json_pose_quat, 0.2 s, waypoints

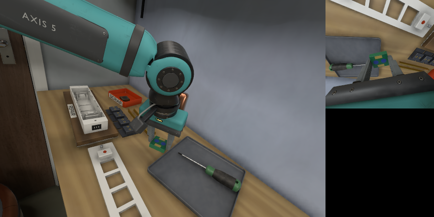R 758 -148 114, 18 16 -97, -69 72 -1, 45. Camera 584 -435 389, 43 78 -45, 90 -39 19
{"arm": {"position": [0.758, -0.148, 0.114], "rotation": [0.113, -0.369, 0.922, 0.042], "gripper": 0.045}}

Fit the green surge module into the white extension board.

{"arm": {"position": [0.721, -0.085, 0.115], "rotation": [0.119, -0.324, 0.938, 0.038], "gripper": 0.035}}
